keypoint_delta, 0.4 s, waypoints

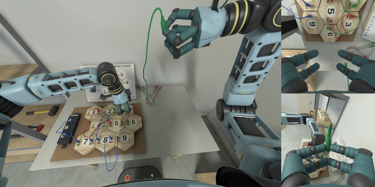R 53 89 283, -93 30 21, 12 -30 95, 5, tips 19 -10 108, 19 11 108, -19 5 107, -19 -5 107. L -69 417 280, 22 97 2, -9 -1 100, 40, tips 19 28 112, 19 -28 112, -19 -28 112, -19 28 112. Base. Head -5 48. Camera 671, 0 74 67, 100 0 0

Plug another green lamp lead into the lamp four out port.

R516500546500499503499502495t500507495i503487490m500490492r500509493 L499501501501499496501499505t500500500i500500500m500499500r500500500 B500500500
